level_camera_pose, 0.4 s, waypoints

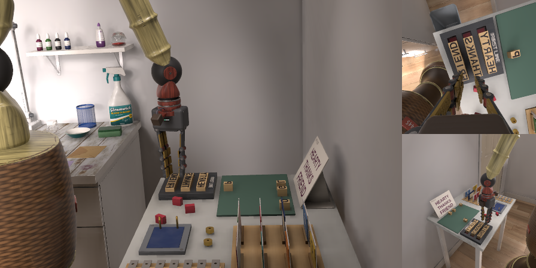R -102 468 1341, 0 100 1, 94 0 -33, 30. Base. Camera 550, -2 27 96, 100 6 0
R474617585500600501594500467030 B500500500

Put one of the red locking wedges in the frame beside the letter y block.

R476621570501600500588499453030
